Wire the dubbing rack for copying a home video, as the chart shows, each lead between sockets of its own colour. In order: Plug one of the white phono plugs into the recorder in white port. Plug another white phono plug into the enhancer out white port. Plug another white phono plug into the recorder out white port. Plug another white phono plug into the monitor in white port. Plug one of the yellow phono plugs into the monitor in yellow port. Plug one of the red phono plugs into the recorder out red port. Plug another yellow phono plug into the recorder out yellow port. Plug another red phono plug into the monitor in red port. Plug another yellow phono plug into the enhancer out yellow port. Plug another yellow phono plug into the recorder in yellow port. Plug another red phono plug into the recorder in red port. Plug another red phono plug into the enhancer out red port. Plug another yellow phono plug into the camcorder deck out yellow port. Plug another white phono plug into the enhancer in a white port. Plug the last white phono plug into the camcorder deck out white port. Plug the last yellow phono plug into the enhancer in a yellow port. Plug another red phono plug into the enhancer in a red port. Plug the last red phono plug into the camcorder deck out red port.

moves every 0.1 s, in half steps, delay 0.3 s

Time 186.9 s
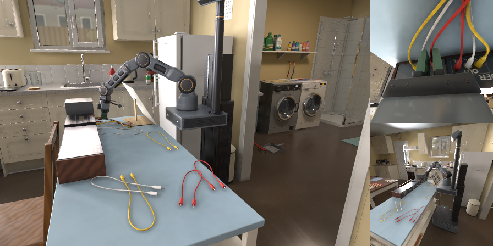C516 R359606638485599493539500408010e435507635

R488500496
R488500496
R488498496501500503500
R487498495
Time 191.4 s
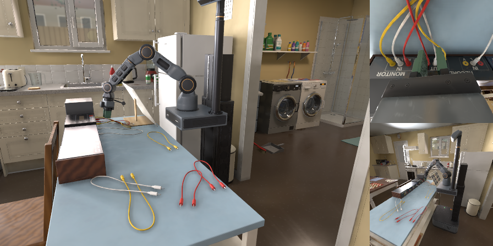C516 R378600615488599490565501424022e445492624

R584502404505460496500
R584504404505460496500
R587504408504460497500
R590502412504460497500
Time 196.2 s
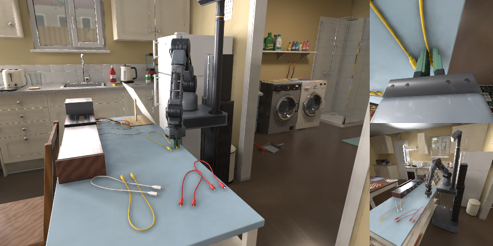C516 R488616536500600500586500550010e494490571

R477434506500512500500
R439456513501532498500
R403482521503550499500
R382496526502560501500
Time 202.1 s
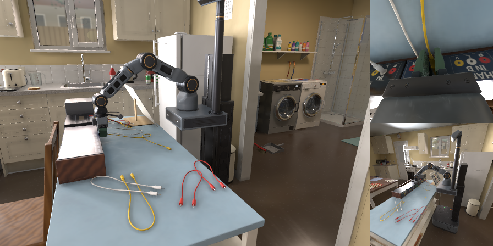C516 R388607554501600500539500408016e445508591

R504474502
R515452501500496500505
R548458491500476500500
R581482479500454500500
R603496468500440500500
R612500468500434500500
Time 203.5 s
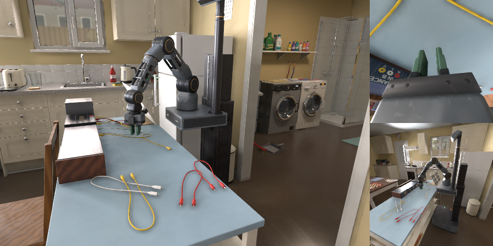C516 R441600540499600500600501491021e473486585

R613500467500434500500
R603502468500440500500
R580502477499452497500
R553502485499468497500
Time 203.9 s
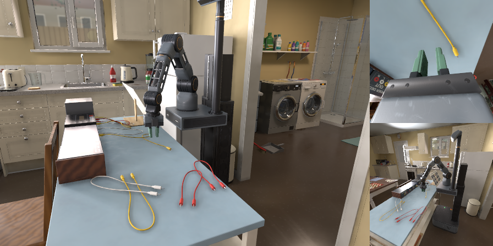C516 R466601533499600500591501541021e485483581

R527500492500484500500
R514500496500492500500
R504500497
hold
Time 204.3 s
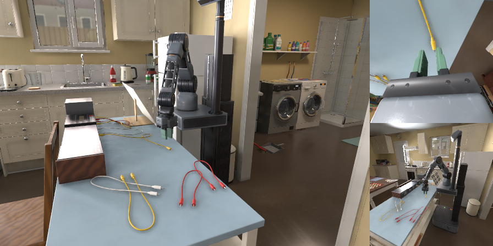C516 R479601530499600500577500563021e491483579

hold
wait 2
R495526509
R489550517501502498500
R490556515
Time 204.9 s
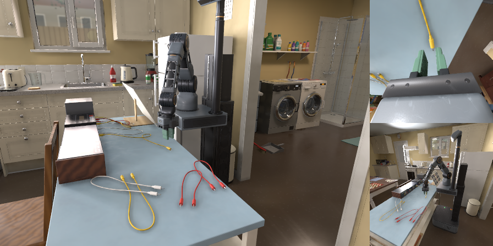C516 R479601529500600500577500564021e491483579

R494548508500502500500
R498534504
R500522500
R500514500
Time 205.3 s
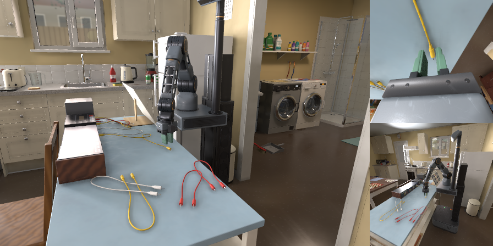C516 R478611532501600500577499563021e488489573

R502510501
R500508500
R500508500
hold
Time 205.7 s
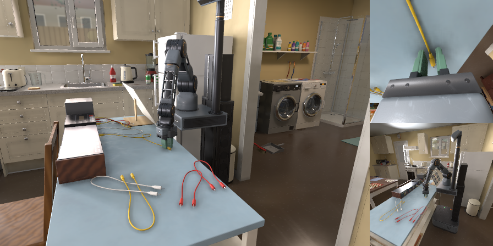C516 R477615532500600500578500563021e488491571

hold
hold
R500502500500500500478
hold
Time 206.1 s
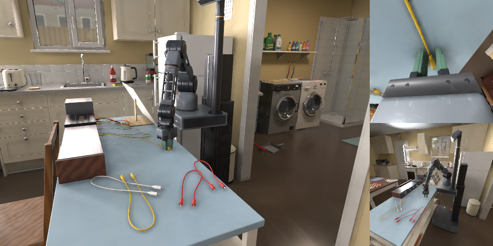C516 R477616532500600500578500563021e488492571

hold
hold
hold
hold
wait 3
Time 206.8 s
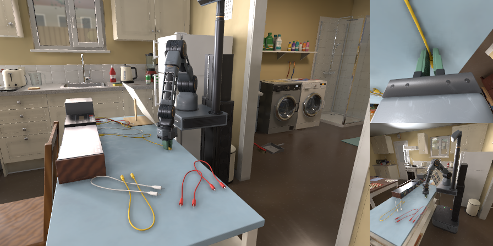C516 R478616532500600500578500563010e488492571

hold
R500474500
R497444501500502500500
R488428505500508500500
R471434512500518500500
R433458524500540500500
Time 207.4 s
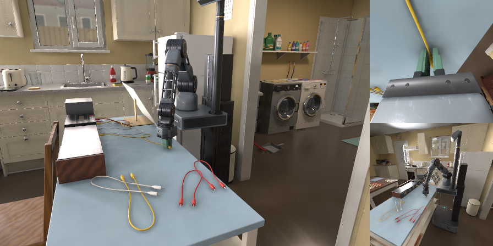C516 R477611532500600500578500563010e489488574

R399482537500560500500
R382494544502572501500
R378498547502574501500
R381500546502574501500
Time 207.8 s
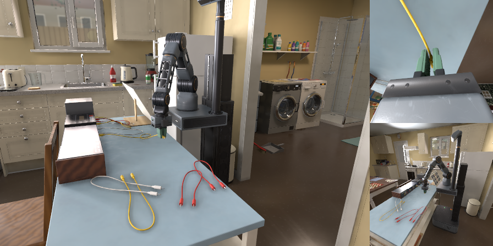C516 R461601538501600500595500532010e484482583

R376500546502576501500
R379500545502574501500
R378498547499574502500
R380498547499574502500
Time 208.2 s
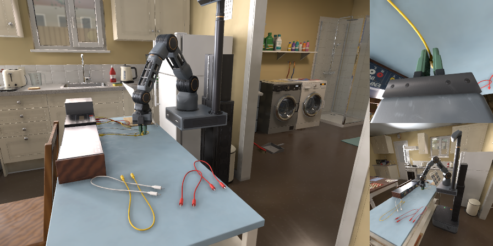C516 R438601547501600500599499484010e471485588

R381498546502574501500
R382498544502572501500
R385498541502568501500
R411500532500554500500
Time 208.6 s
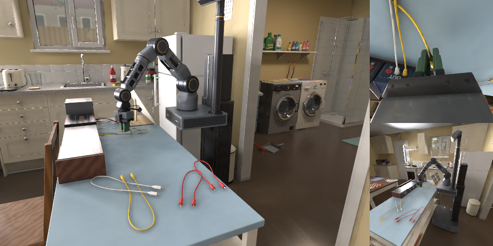C516 R412600557501600500575499434010e458490593

R441500521499536502500
R469500511501520503500
R486498504
R496500500500502500500
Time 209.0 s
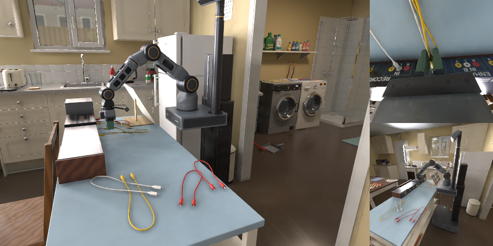C516 R392600564501600500541500409010e449497597

R498500499
hold
hold
hold
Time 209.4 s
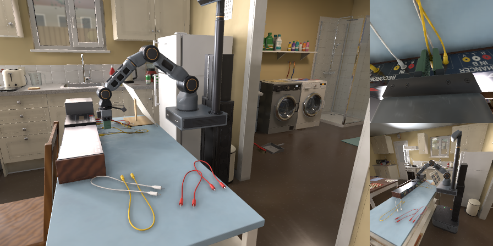C516 R391600564501600500539500408010e448498597

R490502527
R478502554
R471502573
R468500578
R467500580
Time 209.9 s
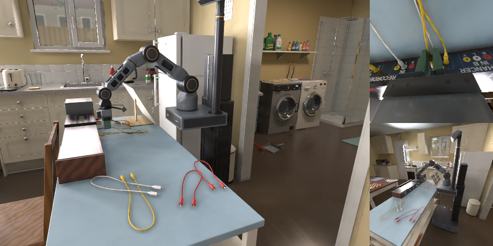C516 R389600568501600500539500408010e447497600

R468504578
R472516566
R476526550
R483530527
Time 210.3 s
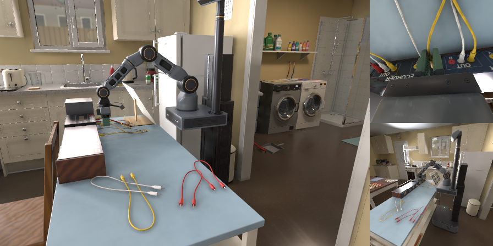C516 R382600584501600500539499408010e443498608

R493528510
R498518499
R501508498
hold
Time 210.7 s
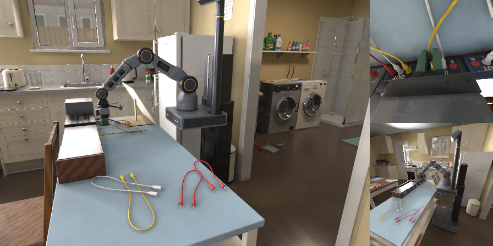C516 R377606593501600500539500408010e440502611

R500500500
hold
hold
hold
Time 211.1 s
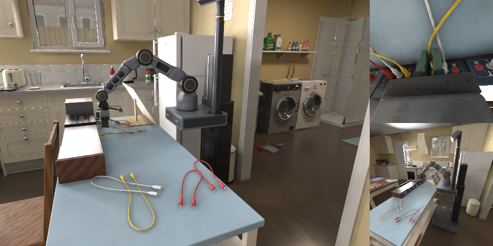C516 R377607593501600500539500408010e439503611

hold
R496498498
R491498495
R489500494
R490500497
R490500497
R490500497
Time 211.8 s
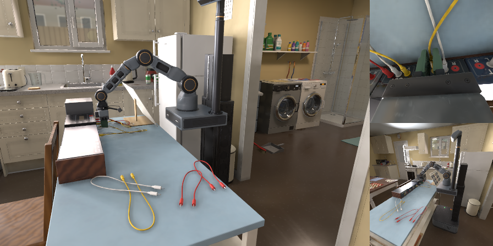C516 R376607592501600500539500408010e439504610

R488500496
R488498496
R487498495
R487498495
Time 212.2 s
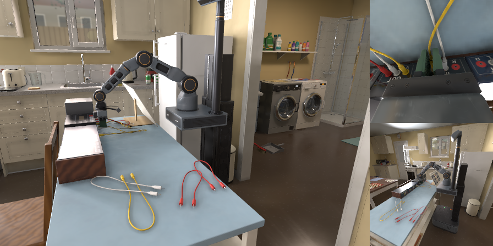C516 R374607592501600500539500408010e438505610

R485498494
R483498493
hold
hold
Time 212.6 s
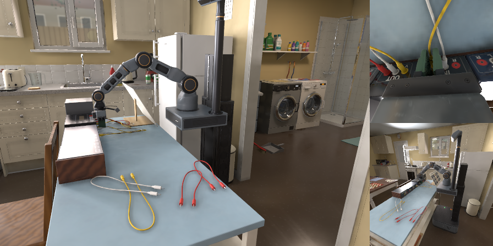C516 R373607591502600500539500408010e437507610

R492498498
hold
R490498497
R488498496
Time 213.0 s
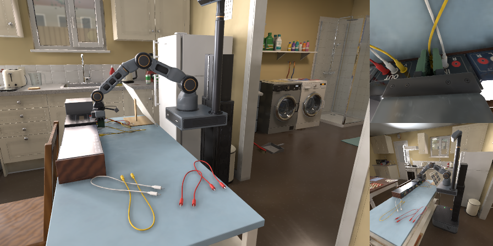C516 R372607591502600500539500408010e437507610

R487498495
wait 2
R494498499
R499498502
R501498503
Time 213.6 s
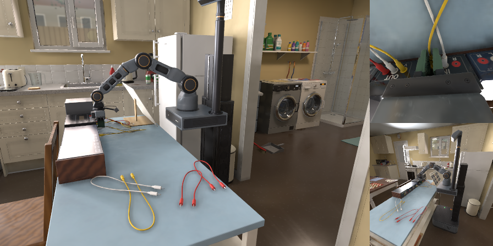C516 R372607591502600501539500408010e437508610

hold
hold
hold
hold
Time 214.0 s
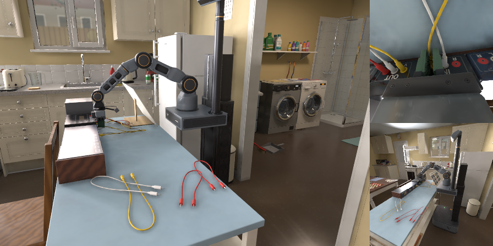C516 R372607591501600500539500408010e437507610

R500500500
hold
hold
hold
R502500501500500500510
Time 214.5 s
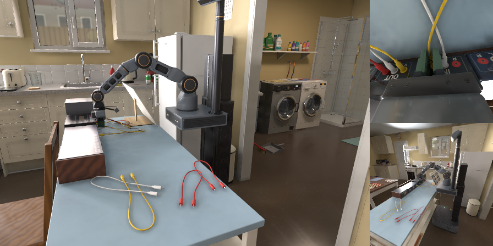C516 R372607591501600500539500408010e437507610

R502500501500500500506
hold
hold
hold
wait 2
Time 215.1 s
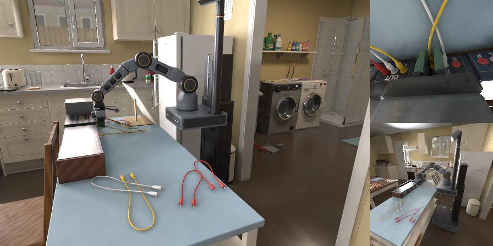C516 R372607591501600500539500408020e437506610

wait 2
R504472502
R515450497500498500505
R545458474500488500500
R575484447501478498500
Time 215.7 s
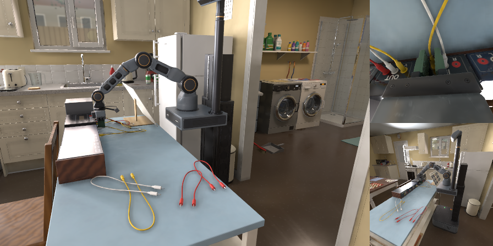C516 R373607591501600500539500408016e438505610

R592496433500472500500
R601498429500468500500
R601500429500468500500
R600502426500468500500
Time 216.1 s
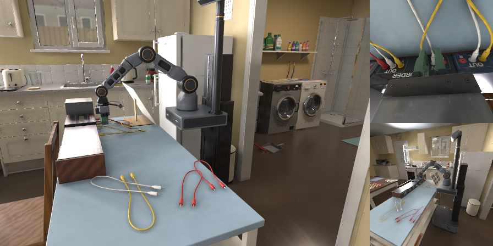C516 R384600584501600500549500413021e447495606

R602502427500468500500
R601500429500468500500
R602500427499468497500
R603502425499468497500
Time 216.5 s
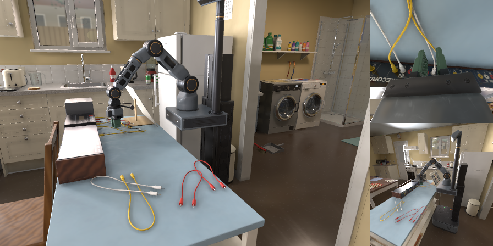C516 R409600566500600501571501429021e457488598

R601502424498468499500
R603502425500468500500
R602502427500468500500
R603502425498468499500
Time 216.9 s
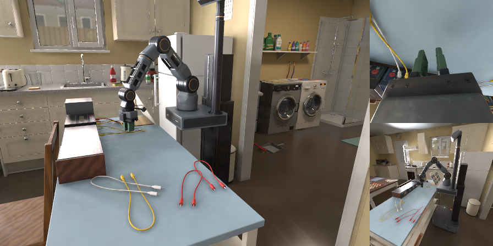C516 R431600551500600501586500448021e468485590

R600500426499468497500
R601500424499468497500
R601502424498468499500
R603502425500468500500
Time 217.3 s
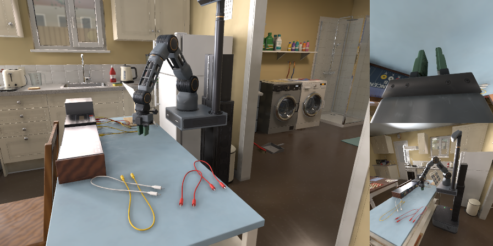C516 R451600537500600501594501467021e479485582

R603502425500468500500
R600502426498468499500
R601500424499468497500
R601500424499468497500
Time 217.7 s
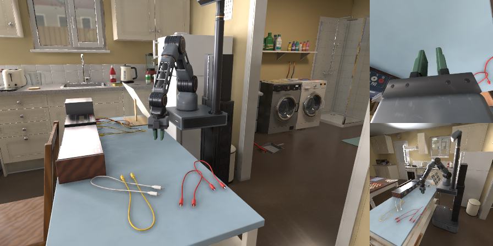C516 R473601521499600501600501491021e490488574

R600502426498468499500
R595502430498470499500
R577502444500476500500
R553502460500484500500
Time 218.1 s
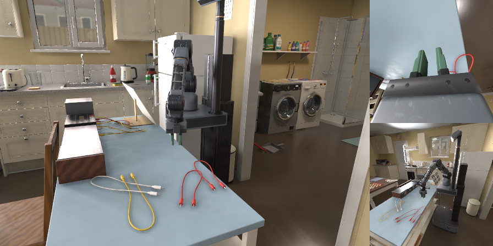C516 R498601504500600500598500518021e501494567

R526500480498492499500
hold
hold
hold
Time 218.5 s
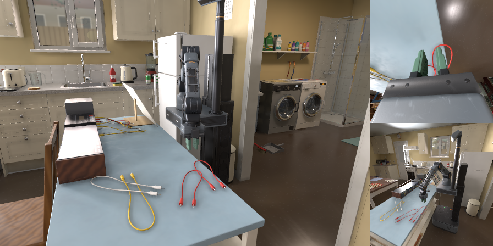C516 R510601495500600500595500530021e507500562

hold
hold
B495500504
B486500510
B476500518
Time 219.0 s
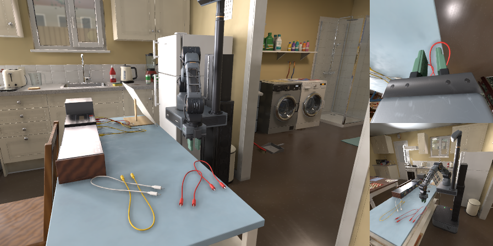C516 R511601495500600500595500531021e507500562

B466499525
B457499532
R504498500 B449498537
B444498540
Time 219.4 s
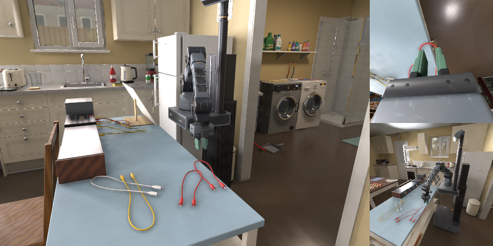C516 R525601498500600500594500535021e519500566

B438497544
B435497546
B432497547
B431497546
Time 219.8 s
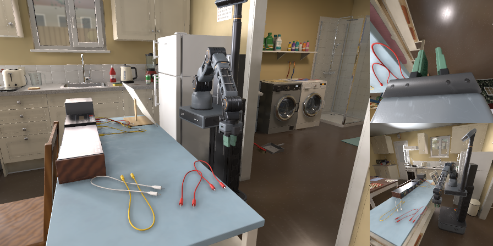C516 R564601510500600500589500546021e549500577

R500500503 B433497547
B436497546
B440497542
B446498537
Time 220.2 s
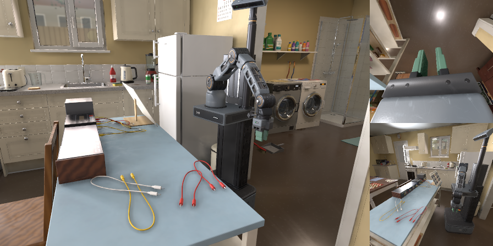C516 R608601532500600500581500559021e583500595

B452498531
B461499526
R498500497 B469499521
B480499514
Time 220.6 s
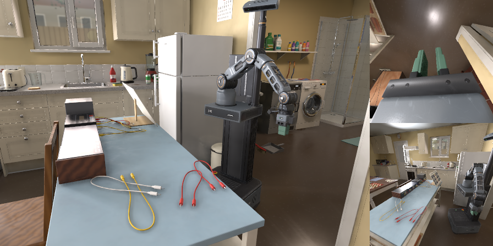C516 R641601554500600500574500568021e609500613

R496500498 B490499507
B500500504
B510500509
B521500519
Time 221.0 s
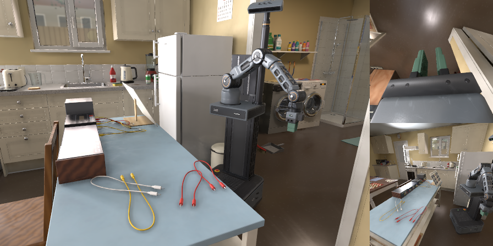C516 R653601563500600500570500571021e619500621

B531500530
R500500500 B540501539
B548502546
B555502551
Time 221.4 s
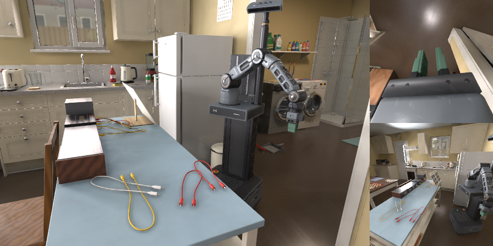C516 R653601559500600500567500574021e616500616

B561503554
R500500500 B565504558
B568504561
B568504559
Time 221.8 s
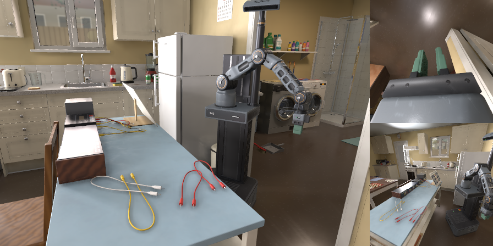C516 R657601550500600500556500583021e613500601

B568504559
B564504555
R502500501 B561504552
B555503546
